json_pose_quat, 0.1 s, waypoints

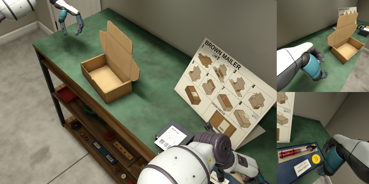R 772 -757 966, 1 -2 -100, 64 -77 2, 68, tips 22 13 153, 30 102 154, 6 103 154. L 836 316 997, -38 -35 -85, -86 48 18, 37, tips 21 -29 153, 30 -87 154, 6 -87 154. Base. Camera 243 -848 1866, 46 50 -73, 73 -69 -1
{"right": {"position": [0.772, -0.757, 0.966], "rotation": [0.011, 0.940, 0.342, 0.000], "gripper": 0.068, "thumb": [0.022, 0.013, 0.153], "index": [0.030, 0.102, 0.154], "middle": [0.006, 0.103, 0.154]}, "left": {"position": [0.836, 0.316, 0.997], "rotation": [0.265, 0.505, -0.820, 0.053], "gripper": 0.037, "thumb": [0.021, -0.029, 0.153], "index": [0.030, -0.087, 0.154], "middle": [0.006, -0.087, 0.154]}, "base": [0.000, 0.000, 0.000]}

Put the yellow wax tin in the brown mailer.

{"right": {"position": [0.783, -0.768, 0.934], "rotation": [0.012, 0.939, 0.343, 0.000], "gripper": 0.069}, "left": {"position": [0.837, 0.316, 0.996], "gripper": 0.036, "thumb": [0.021, -0.030, 0.153]}}
